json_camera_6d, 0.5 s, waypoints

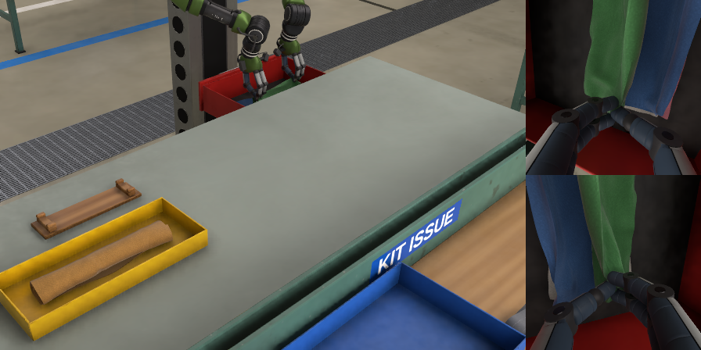R -18 -276 2239, 22 91 35, 72 9 -69, 0, tips 0 -6 144, 12 2 145, -12 3 146. L 118 -359 2372, 22 91 35, -72 -8 69, 0, tips 0 6 144, 12 -3 146, -12 -4 146. Base. Camera 1724, 2 -84 -54
{"right": {"position": [-0.018, -0.276, 2.239], "rotation": [0.656, -0.402, 0.638, 0.721, 0.086, -0.688], "gripper": 0.000, "thumb": [0.000, -0.006, 0.144], "index": [0.012, 0.002, 0.145], "middle": [-0.012, 0.003, 0.146]}, "left": {"position": [0.118, -0.359, 2.372], "rotation": [-0.657, 0.403, -0.637, -0.720, -0.085, 0.689], "gripper": 0.000, "thumb": [0.000, 0.006, 0.144], "index": [0.012, -0.003, 0.146], "middle": [-0.012, -0.004, 0.146]}, "base": [0.000, 0.000, 0.000]}

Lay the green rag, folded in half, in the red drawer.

{"right": {"position": [-0.037, -0.270, 2.262], "rotation": [0.657, -0.403, 0.637, 0.722, 0.096, -0.685], "gripper": 0.000, "thumb": [0.000, 0.024, 0.124], "index": [0.012, -0.021, 0.131], "middle": [-0.012, -0.021, 0.132]}, "left": {"position": [0.100, -0.353, 2.395], "rotation": [-0.657, 0.405, -0.635, -0.721, -0.094, 0.686], "gripper": 0.000, "thumb": [0.000, -0.025, 0.123], "index": [0.012, 0.022, 0.131], "middle": [-0.012, 0.019, 0.132]}, "base": [0.000, 0.000, 0.000]}
